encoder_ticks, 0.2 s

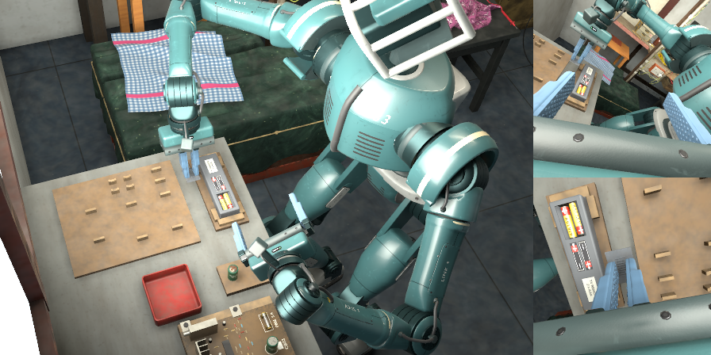R joints 78 63 -80 123 -91 78 -17, 389 -199 76, 6 25 -97, 97 -25 0, 11. L joints 43 30 -21 101 -57 90 -26, 393 77 247, -35 -92 -20, -88 25 40, 110. Torso joints 290. Base. Camera 886 637 1358, -39 -45 -80, -81 58 7
2936,2770,1134,3447,1015,2934,1855,11,2537,2392,1813,3201,1404,3066,1751,110,290,0,0,2048

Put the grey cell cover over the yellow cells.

2982,2627,1090,3475,979,3027,2031,9,2537,2392,1813,3202,1404,3066,1751,110,290,0,0,2048
